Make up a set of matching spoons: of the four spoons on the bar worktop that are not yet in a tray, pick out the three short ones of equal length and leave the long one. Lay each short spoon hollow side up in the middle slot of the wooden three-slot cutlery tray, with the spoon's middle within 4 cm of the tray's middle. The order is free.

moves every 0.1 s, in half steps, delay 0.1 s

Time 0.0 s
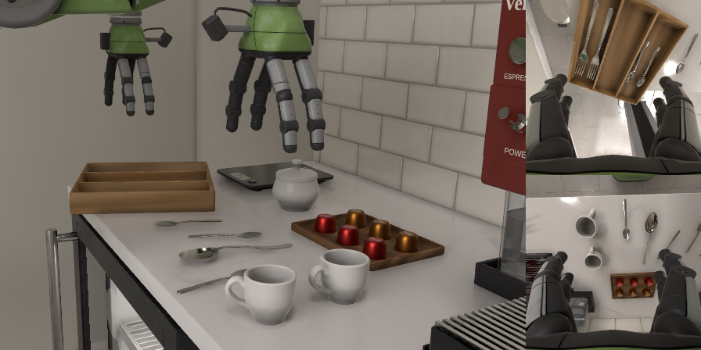C513 R502529439500600500451500587126t518426647i518574647m482574647r482426647e436487404 L433536549500600500549500413126t518574647i518426647m482426647r482574647e377491498

R497498499 L497498499
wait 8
R498500494 L500500494t500499500i500501500m500501500r500499500
R501500483500502500500 L503502478500502500500t500494500i500506500m500506500r500494500
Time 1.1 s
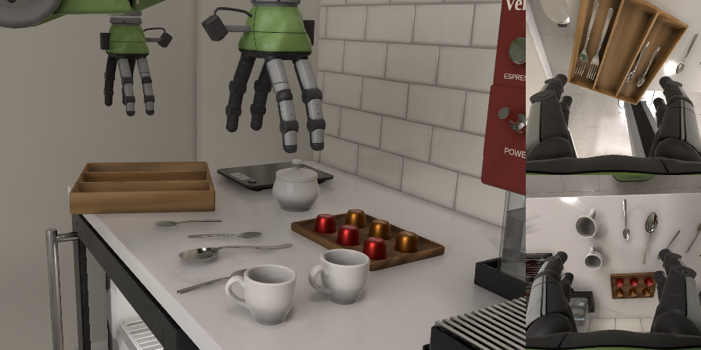C513 R502529439500600500451500587126t518426647i518574647m482574647r482426647e436487404 L433536549500600500549500413126t518574647i518426647m482426647r482574647e377491498

R502498466500504500500 L510504459500508500500t500488500i500512500m500512500r500488500
R504498446500510500500 L517506440499522498500t500489500i500512500m500512500r500488500
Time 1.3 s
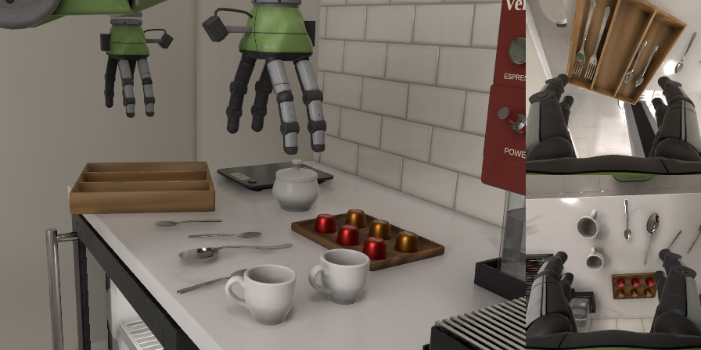C513 R502529437500600500451500587126t518426647i518574647m482574647r482426647e436487403 L433537546500600500548500413124t518570647i518430647m482430647r482570647e377491497

R507500431500514500500 L521508426499536498500t500491500i500511500m500511500r500489500
R509498417500518500500 L522510424500546500500t500494500i500511500m500511500r500489500
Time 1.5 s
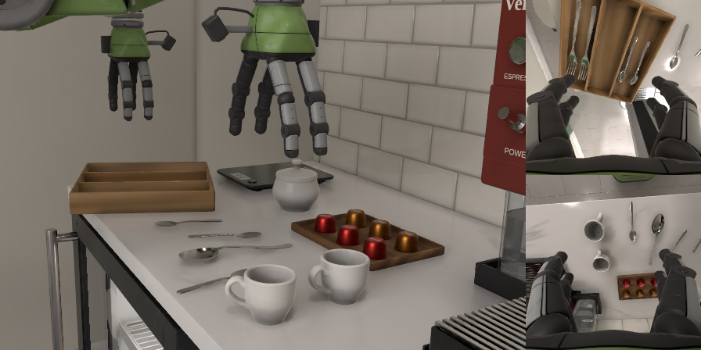C513 R503529431500600500455500589126t518426647i518574647m482574647r482426647e435487400 L436538540500600500540500408107t518562647i518439647m482439647r482561647e376492494

R511498410500522500500 L523512426502552499500t500495500i500511500m500511500r500489500
R511500408500524500500 L523512428499556498500t500495500i500511500m500511500r500489500
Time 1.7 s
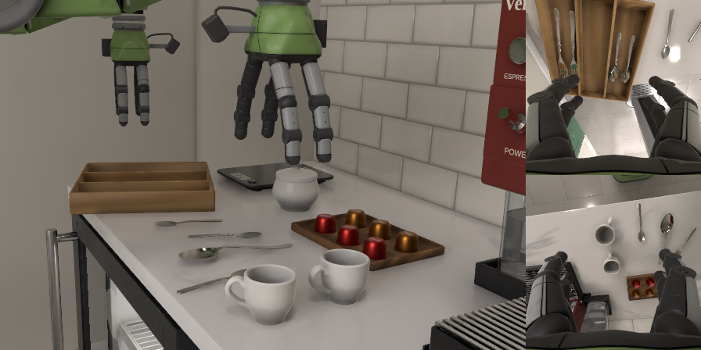C513 R504529422500600500461500592126t518426647i518574647m482574647r482426647e435488397 L438539532500600500523500403097t518558647i518445647m482445647r482555647e376494490

R511500408500524500500 L521512428499556498500t500493500i500511497m500511497r500489497
R511498408500524500500 L520510431500556500500t500492500i500511493m500511493r500489493
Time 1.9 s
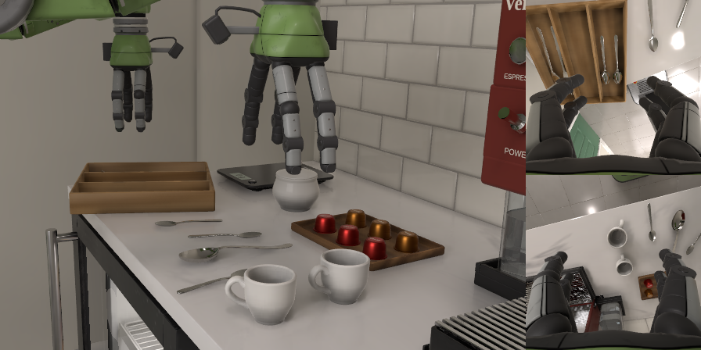C513 R506529413500600501470499595126t518426647i518574647m482574647r482426647e435489392 L441540524501600500502500400087t518555647i518452647m482452647r482548647e376496486

R510498411498522501500 L520510431500554500500t500491500i500512487m500512487r500488487
R510498419498520501500 L522510430497554499500t500491497i500512487m500512487r500488487
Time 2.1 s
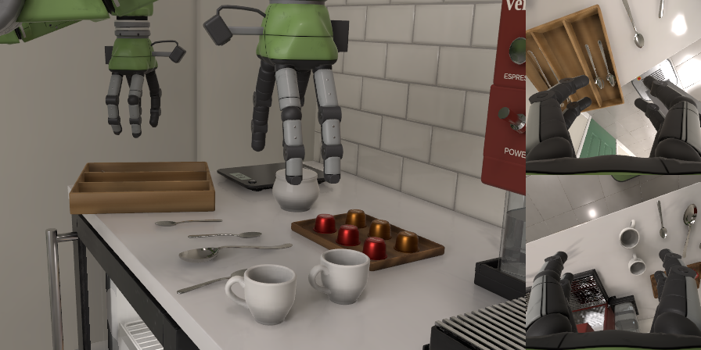C513 R507529403500600501478499598126t518426647i518574647m482574647r482426647e435489388 L443541517501600501482501402073t518549647i518460642m482460642r482540642e376498483

R508500432498516501500 L521512428497554499500t500491493i500511491m500511491r500489491
R505498448499510498500 L521510428497556499500t500492490i500510496m500510496r500490496
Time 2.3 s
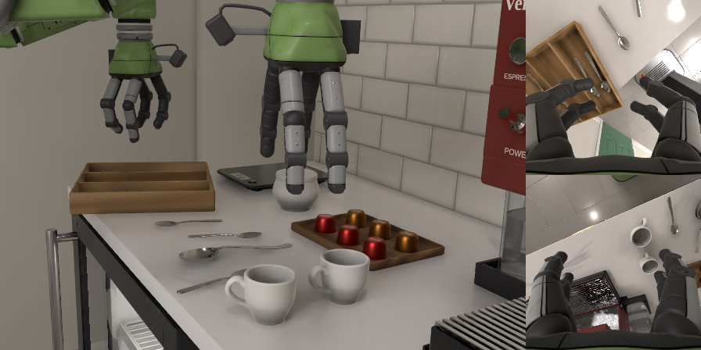C513 R508529395500600501485499599126t518426647i518574647m482574647r482426647e435489385 L446543509501600500463500407059t518543645i518468633m482468633r482532633e376499480

R501498464499506498500 L520510431497556499500t500489487i500509498m500509498r500491498
R498498482 L520510431497556499500t500489490i500512499m500512499r500488499
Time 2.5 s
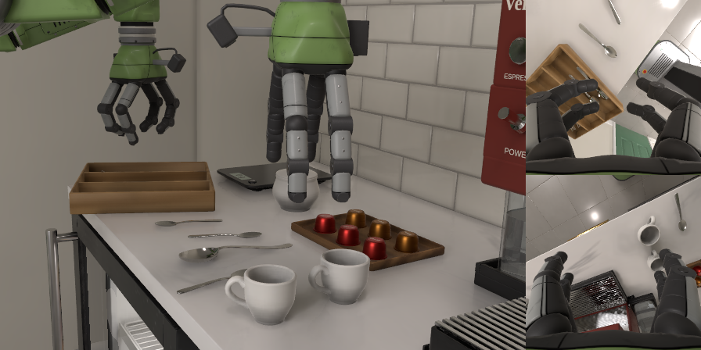C513 R509529390500600501488499599126t518426647i518574647m482574647r482426647e436489382 L448544502502600499445500417048t518537638i518474631m482474631r482526631e377501478

R498498494 L520512431500556500500t500491495i500505500m500505500r500495500
L521510433499554498500t500494498i500505500m500505500r500495500
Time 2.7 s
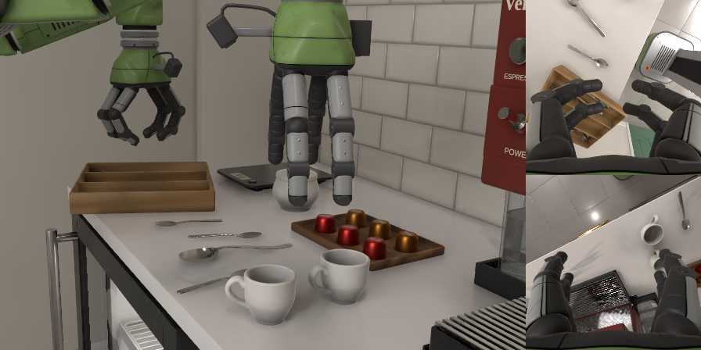C513 R509529388500600500489500599126t518426647i518574647m482574647r482426647e436490382 L451545494501600498429500430033t518529631i518480631m482480631r482520631e378502475

L520512431497554499500t500495499i500503500m500503500r500497500
L520510431497554499500t500495500
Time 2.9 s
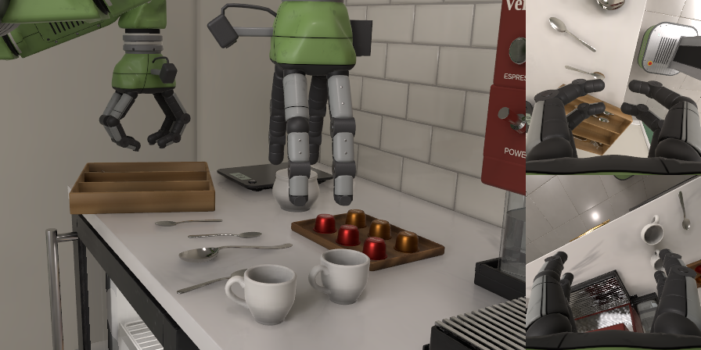C513 R509529388500600500489500599126t518426647i518574647m482574647r482426647e436489381 L453546487501600498416500445028t518526631i518482631m482482631r482518631e379503473

L522510430497556499500t500493500
L522510430497556499500t500494500
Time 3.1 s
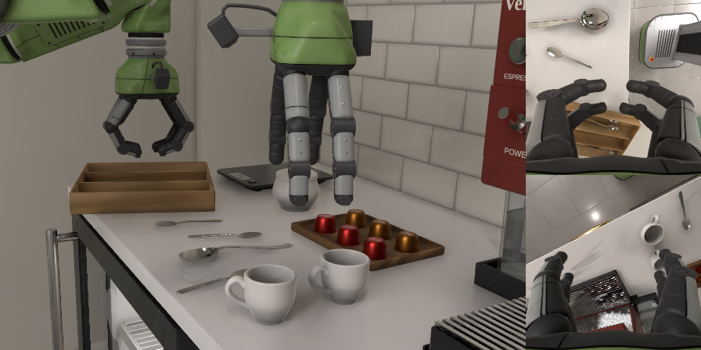C513 R510529388500600500489500599126t518426647i518574647m482574647r482426647e436489382 L456547480501600497407500463023t518523631i518483631m482483631r482517631e381504470

L520510431498556501500t500495500
L520510431500556500500t500498499i500504498m500504498r500496498
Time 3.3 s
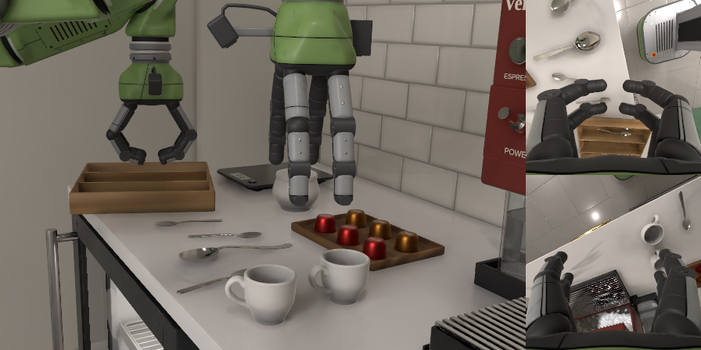C513 R509529388500600500489500599126t518426647i518574647m482574647r482426647e436489382 L459549472500600497401500483019t518518631i518484630m482484630r482516630e383505468

L520510431499554498500t500499500i500501500m500501500r500499500
L519510429497554499500t500498499i500503499m500503499r500497499
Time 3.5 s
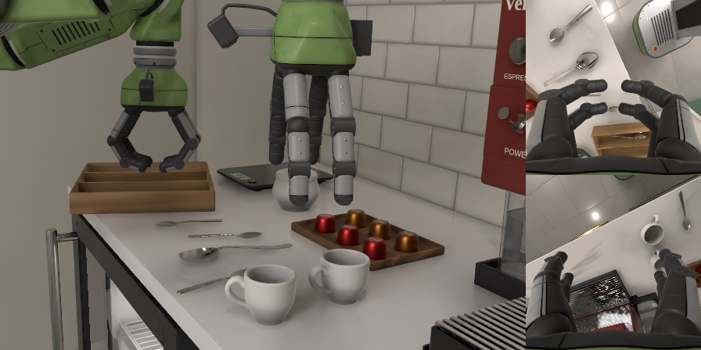C513 R510529388500600500489500599126t518426647i518574647m482574647r482426647e436489382 L461550465499600497400499503016t518517630i518485630m482485630r482515630e386505465

L520510431497554499500t500499500i500498501m500498501r500502501
L520510431497556499500
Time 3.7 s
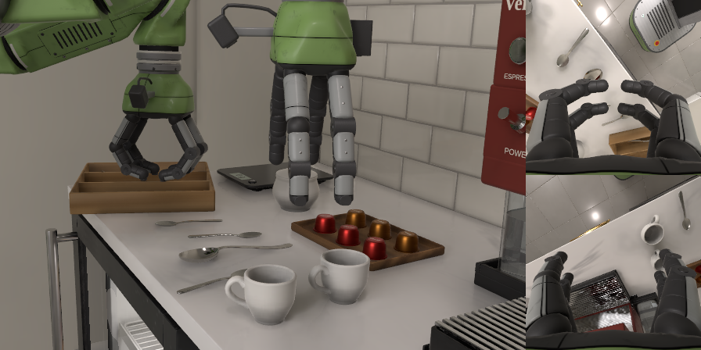C513 R510529388500600500489500599126t518426647i518574647m482574647r482426647e436489382 L463551457499600496403499523014t518516630i518486630m482486630r482514630e388506462

L520510431498556501500t500500501i500498501m500498501r500502501
L521514433498554501500
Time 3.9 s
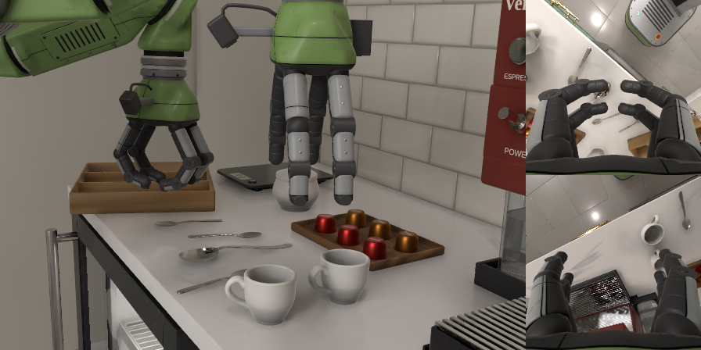C513 R509529388500600500489500599126t518426647i518574647m482574647r482426647e436489382 L466553450498600496409500543015t518516630i518485630m482485630r482515630e391506459

L521522435497554499500
L518534438497556499500
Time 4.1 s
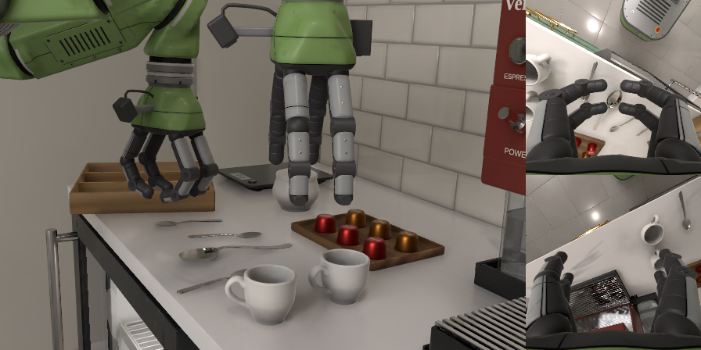C513 R510529388500600500489500599126t518426647i518574647m482574647r482426647e436489382 L468554443496600496420499559016t518516631i518484631m482484631r482516631e394506456

L514546445499554498500
L509562463499542498500
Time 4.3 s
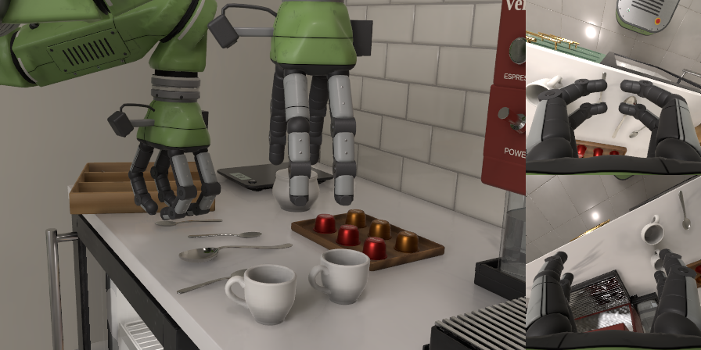C513 R510529388500600500489500599126t518426647i518574647m482574647r482426647e436489382 L471559436495600497433499575016t518516631i518484631m482484631r482516631e397507453

L502572480499526498500
L498562494499512498500
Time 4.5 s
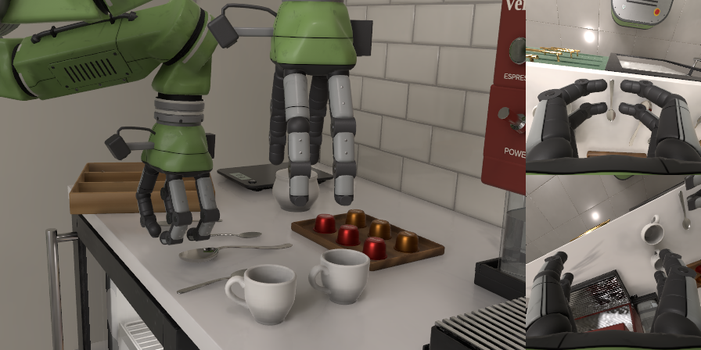C513 R510529388500600500489500599126t518426647i518574647m482574647r482426647e436489382 L472566433495600498444499583016t518516631i518484631m482484631r482516631e399509451

L498542501
L497522503
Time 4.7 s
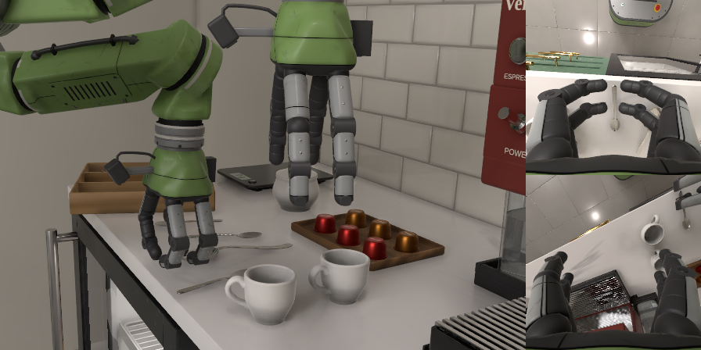C513 R510529388500600500489500599126t518426647i518574647m482574647r482426647e436489382 L472572432495600498447499585016t518516631i518484631m482484631r482516631e399512450

Le505526503
hold
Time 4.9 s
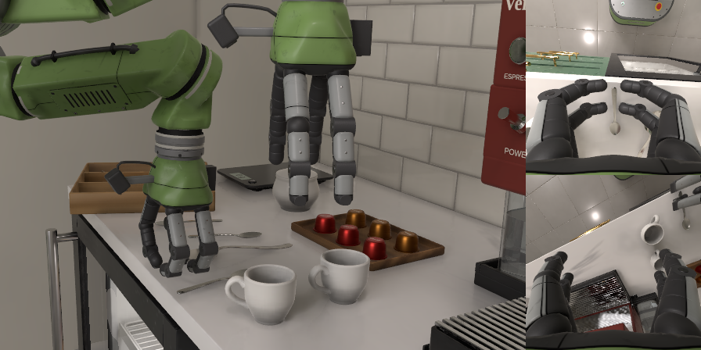C513 R510529388500600500489500599126t518426647i518574647m482574647r482426647e436489382 L472574432495600497447500585016t518516631i518484631m482484631r482516631e399513450

hold
hold
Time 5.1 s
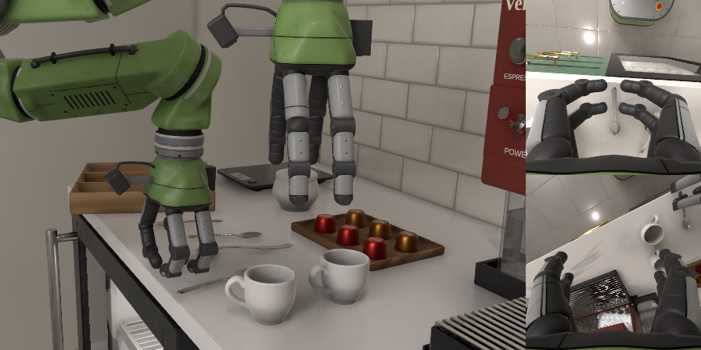C513 R509529388500600500489500599126t518426647i518574647m482574647r482426647e436489382 L472574432496600497447500585016t518516631i518484631m482484631r482516631e399514450

hold
R494496502 L494498502
R492496502 L492496502
hold
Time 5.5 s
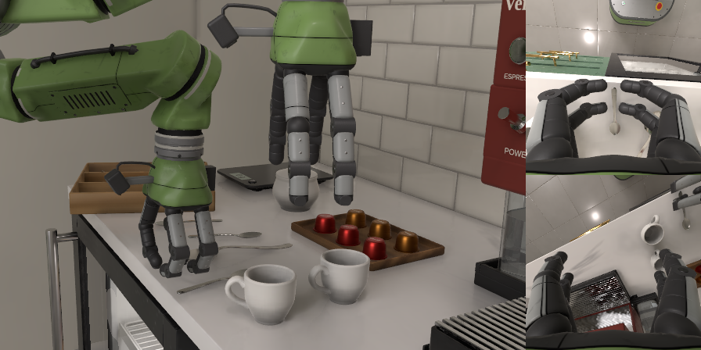C513 R509529388500600500489500599126t518426647i518574647m482574647r482426647e435489382 L472574432496600497447500585016t518516631i518484631m482484631r482516631e399514450

hold
Le508512499
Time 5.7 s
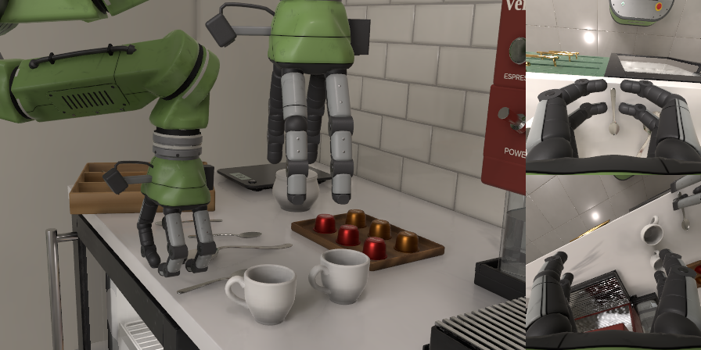C513 R509529388500600500489500599126t518426647i518574647m482574647r482426647e435489382 L471574432496600497447500585016t518516631i518484631m482484631r482516631e398515450

Le508514499
hold
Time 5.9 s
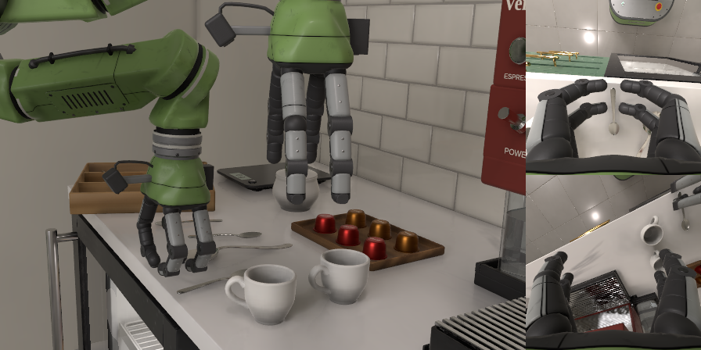C513 R509529388500600500489500599126t518426647i518574647m482574647r482426647e435489382 L471574432496600497447500585016t518516631i518484631m482484631r482516631e398515450

hold
L499516504500498500500
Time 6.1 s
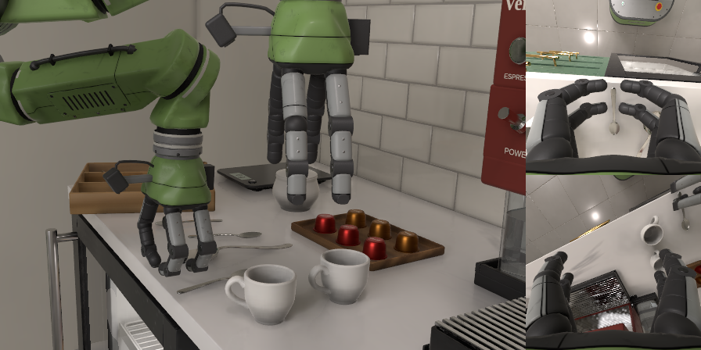C513 R509529388500600500489500599126t518426647i518574647m482574647r482426647e435489382 L472574432496600497447500585016t518516631i518484631m482484631r482516631e398516450

L502534506500496500500
L502540506500496500500
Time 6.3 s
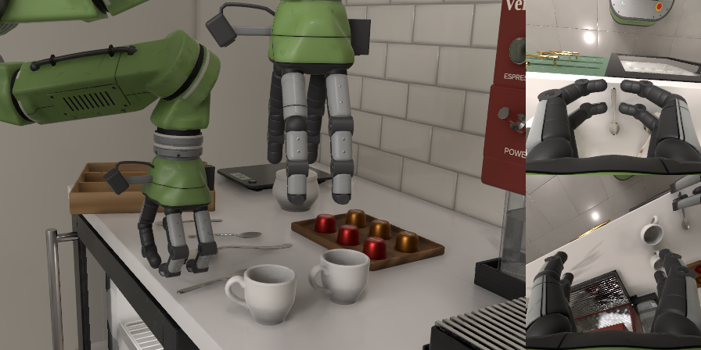C513 R509529388500600500489500599126t518426647i518574647m482574647r482426647e435489382 L472575433495600497446500584016t518516631i518484631m482484631r482516631e399516450

L501534502500496500500
L498524501
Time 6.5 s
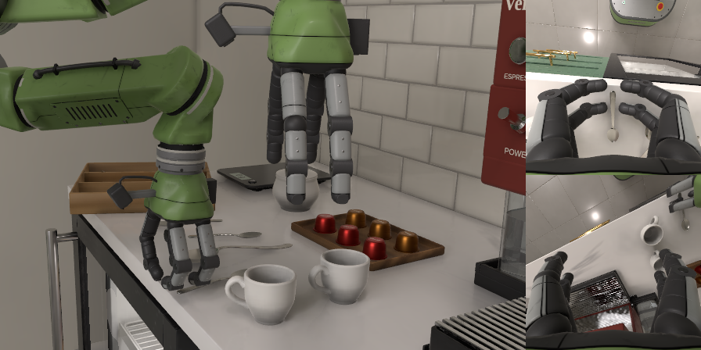C513 R509529388500600500489500599126t518426647i518574647m482574647r482426647e435489382 L472579433495600497445499584016t518516631i518484631m482484631r482516631e399517450

L498514501
L496506501499500498500
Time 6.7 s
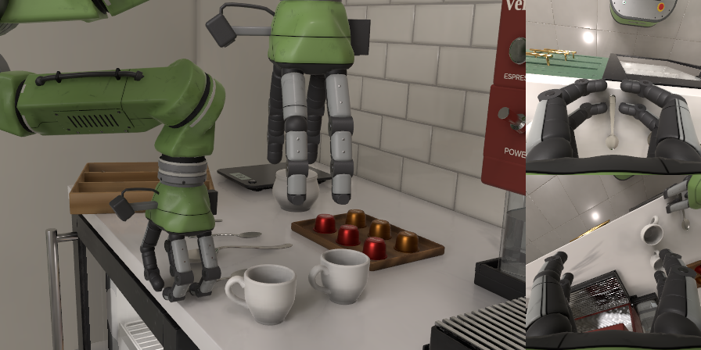C513 R509529388500600500489500599126t518426647i518574647m482574647r482426647e435489382 L473582433495600497444499583016t518516631i518484631m482484630r482516631e400517450

hold
hold
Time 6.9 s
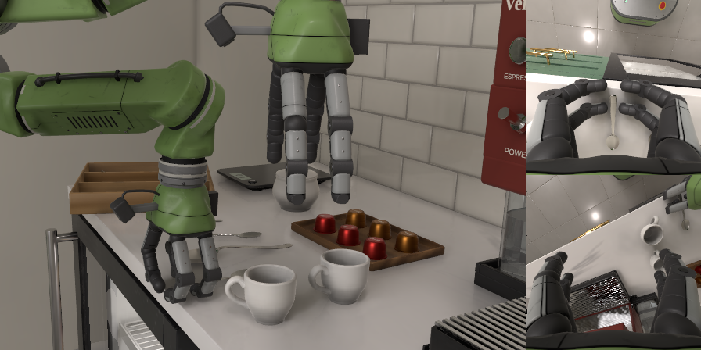C513 R509529388500600500489500599126t518426647i518574647m482574647r482426647e435489382 L473582433496600497444500583016t518516631i518484631m482485630r482516630e400517451

hold
Lt500494500i500505500m500504501r500496501
hold
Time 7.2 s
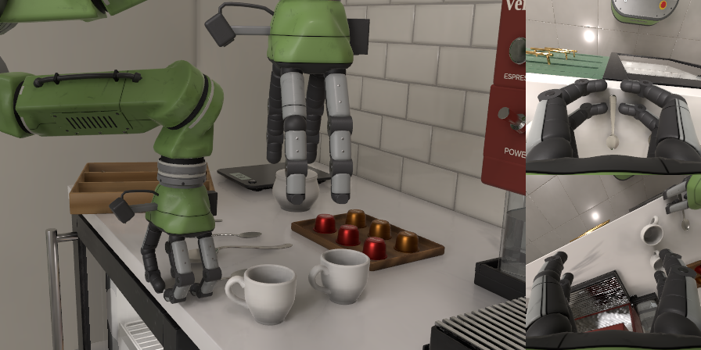C513 R509529388500600500489500599126t518426647i518574647m482574647r482426647e435489382 L473583433496600497444500583016t518516631i518484631m482485630r482515630e399517451

Li500505500m500504501r500496501
Lt500496500i500505500m500504501r500496501
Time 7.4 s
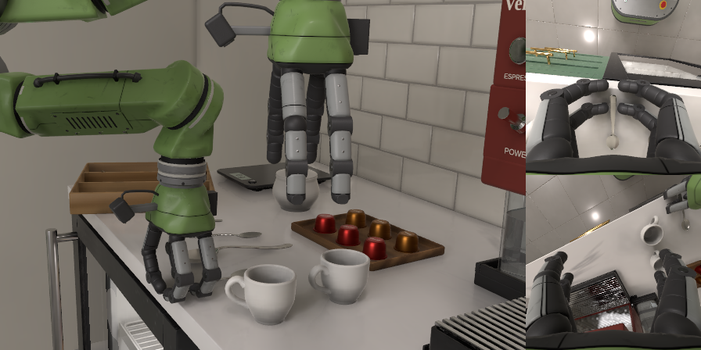C513 R509529388500600500489500599126t518426647i518574647m482574647r482426647e435489382 L473583433496600497444500583008t518512631i518487631m482487630r482513630e399517451

Li500505500m500504501r500496501
Lt500496500i500505500m500504501r500496501
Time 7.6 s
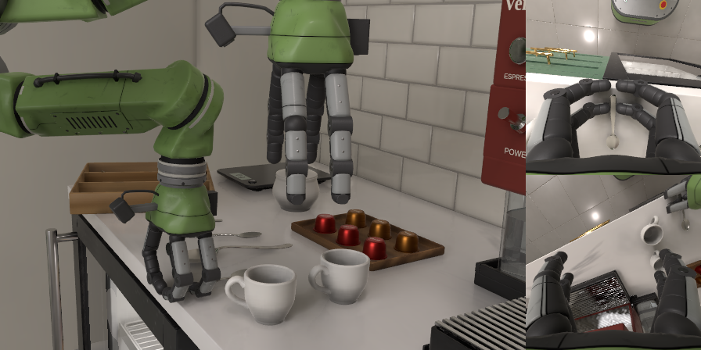C513 R509529388500600500489500599126t518426647i518574647m482574647r482426647e435489382 L473582433496600497444500583004t518510631i518490631m482489630r482511630e399517451

Lt500496500i500505500m500500501r500500501
Lt500500499i500502499m500502499r500498499
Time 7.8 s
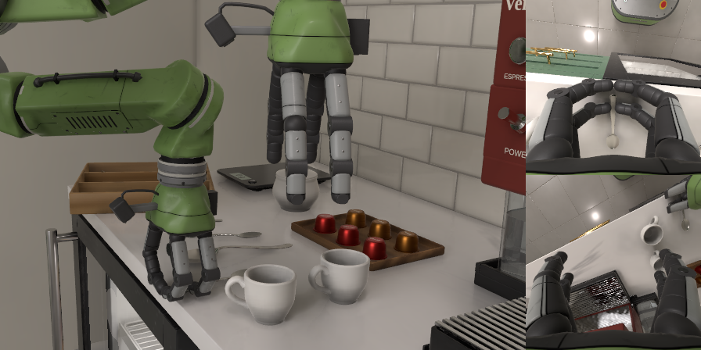C513 R509529388500600500489500599126t518426647i518574647m482574647r482426647e435489382 L473582433496600497444500583000t518508631i518493631m482490631r482510631e399517451

L494502500t500500498i500502497m500503498r500497498
L494492500i500502497e501502502
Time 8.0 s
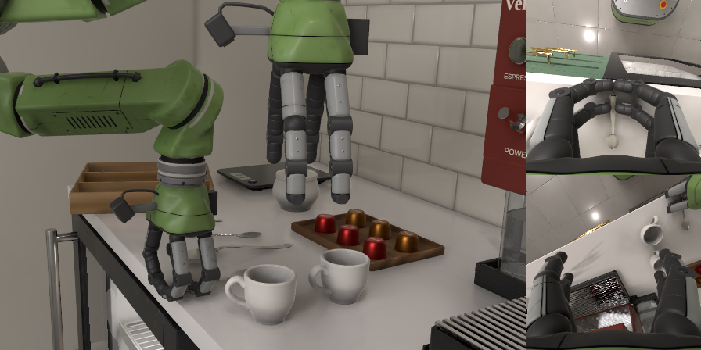C513 R509529388500600500489500599126t518426647i518574647m482574647r482426647e435489382 L473582433496600497444500583000t518507631i518494631m482490630r482510630e399517451

L494470502e501496502
L496442501498502501500e506486500
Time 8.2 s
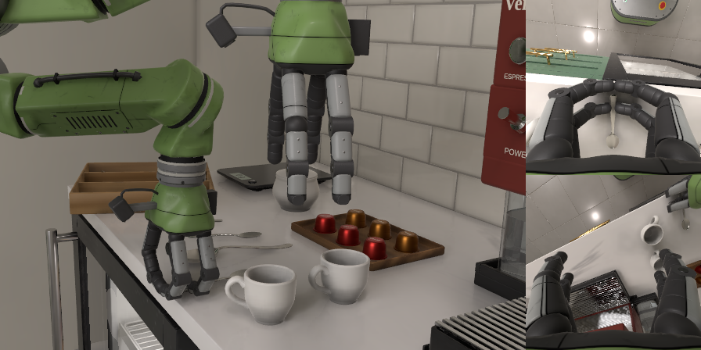C513 R509529388500600500489500599126t518426647i518574647m482574647r482426647e435489382 L472582433496600497444500583000t518507630i518494630m482490630r482510630e399518451

L491420511499504503500
L481408533497506505500
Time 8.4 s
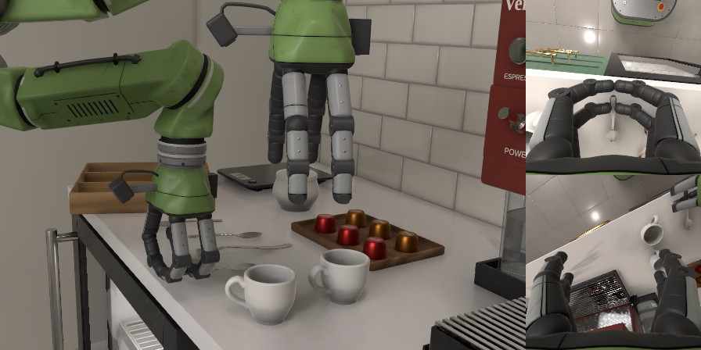C513 R509529388500600500489500599126t518426647i518574647m482574647r482426647e435489382 L472575433495600497445500583000t518507630i518494630m482490630r482510630e399517451

L472420563495510506500
L459452595496512508500
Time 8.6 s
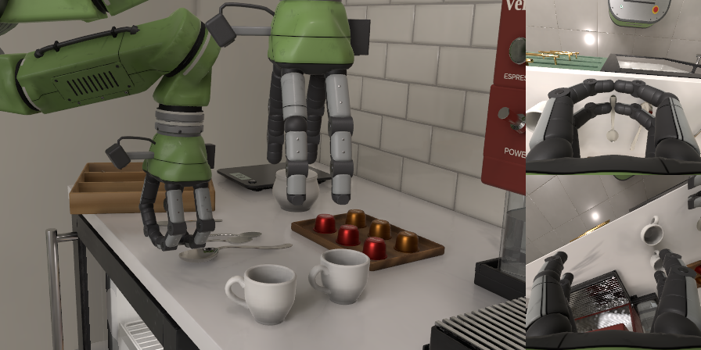C513 R509529388500600500489500599126t518426647i518574647m482574647r482426647e435489382 L470565437494600496447501585000t518507630i518494630m482490630r482510630e399514452

L450482614497512509500
L447494624497512509500
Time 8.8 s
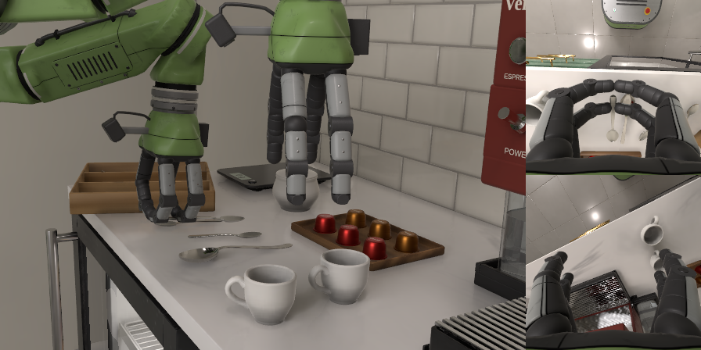C513 R509529388500600500489500599126t518426647i518574647m482574647r482426647e435489382 L466561448492600495451501587000t518507630i518494630m482490630r482510630e396513457

L446500622497514509500
L444502621497514509500
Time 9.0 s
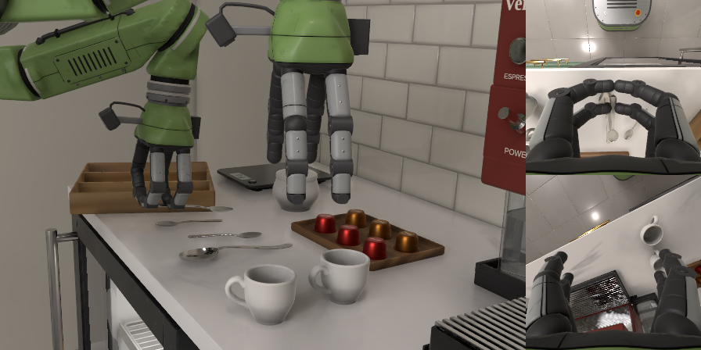C513 R509529389500600500489500599126t518426647i518574647m482574647r482426647e435489382 L461561461489599494455501589000t518507630i518494630m482490630r482510630e393514462

L446502620499512509500
L446500622499512509500
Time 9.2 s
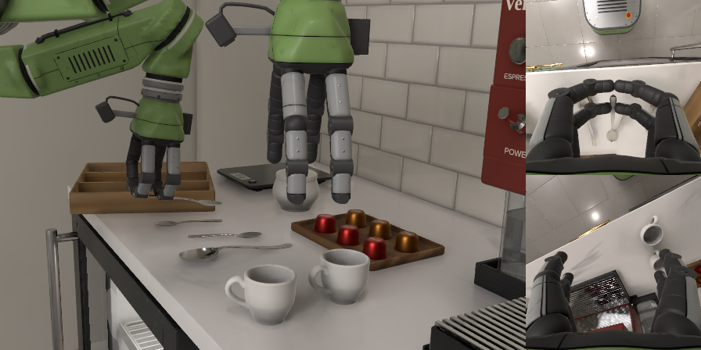C513 R509529388500600500489500599126t518426647i518574647m482574647r482426647e435489382 L455561473486599493459501591000t518507630i518494630m482490630r482510630e389514468

L444500623499514509500
L444500621499514509500
